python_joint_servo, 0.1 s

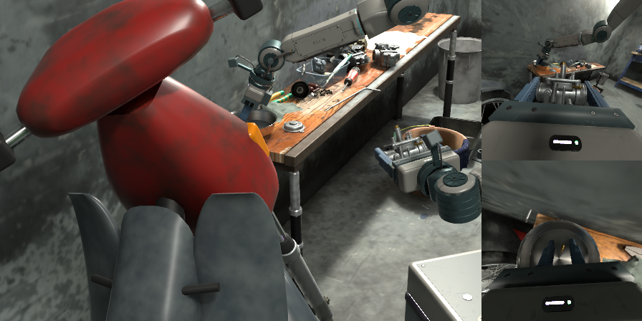R joints 15 31 49 -149 44 2, 575 -616 532, 41 -17 -90, -39 -92 0, 28. L joints -8 -6 84 84 -89 84, 385 -19 684, 1 -100 0, -99 -1 14, 87. Torso joints 695. Camera 939 1084 1264, -18 -88 -44, -97 23 -5
right.servo_j([0.270, 0.538, 0.851, -2.602, 0.760, 0.041])
right.gripper.move(0.028)
left.servo_j([-0.132, -0.108, 1.468, 1.465, -1.550, 1.472])
left.gripper.move(0.087)
torso.move(0.695)

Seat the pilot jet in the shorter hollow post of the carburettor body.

right.servo_j([0.276, 0.536, 0.835, -2.601, 0.751, 0.032])
left.servo_j([-0.132, -0.108, 1.469, 1.466, -1.551, 1.472])
left.gripper.move(0.077)
